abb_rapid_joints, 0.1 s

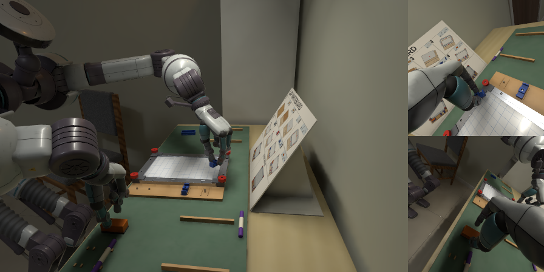R joints 137 77 -105 110 124 -67 -66, 605 -347 843, 0 0 -100, 0 100 0, 20, tips 22 30 153, 23 86 155, 8 54 93. L joints 133 27 -98 95 69 -58 49, 829 -71 870, -2 -1 -100, -89 46 1, 1, tips 21 -43 153, 24 -75 155, 9 -55 79. Torso joints 279. Base. Camera 933 -871 1242, -16 93 -34, 99 16 -4
T_ROB_R: MoveAbsJ [137.3,77.3,-105.4,110.5,124.1,-66.7,-65.6], vmax, fine, tool0;
T_ROB_R: g_MoveTo 19.6;
T_ROB_R: Set_thumb [21.5,30.2,153.1];
T_ROB_R: Set_index [22.7,86.1,154.6];
T_ROB_R: Set_middle [8.4,54.2,92.6];
T_ROB_L: MoveAbsJ [132.5,26.9,-97.6,95.3,68.9,-58.1,49.3], vmax, fine, tool0;
T_ROB_L: g_MoveTo 1.1;
T_ROB_L: Set_thumb [21.5,-43.5,153.1];
T_ROB_L: Set_index [24.3,-74.6,155.1];
T_ROB_L: Set_middle [8.9,-55.4,78.7];
Set_torso [279.2];
Set_base [0.0,0.0,0.0];

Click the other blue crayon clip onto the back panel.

T_ROB_R: MoveAbsJ [137.2,77.3,-105.5,110.4,124.2,-66.6,-65.8], vmax, fine, tool0;
T_ROB_R: Set_thumb [21.4,29.8,153.1];
T_ROB_R: Set_index [22.6,86.4,154.6];
T_ROB_R: Set_middle [8.3,54.2,92.7];
T_ROB_L: MoveAbsJ [132.4,18.2,-97.5,94.5,60.4,-70.8,73.7], vmax, fine, tool0;
T_ROB_L: g_MoveTo 0.0;
T_ROB_L: Set_thumb [22.6,-52.8,150.4];
T_ROB_L: Set_index [24.9,-65.8,152.7];
T_ROB_L: Set_middle [8.9,-55.4,78.6];
Set_torso [280.3];
Set_base [0.1,0.0,0.0];
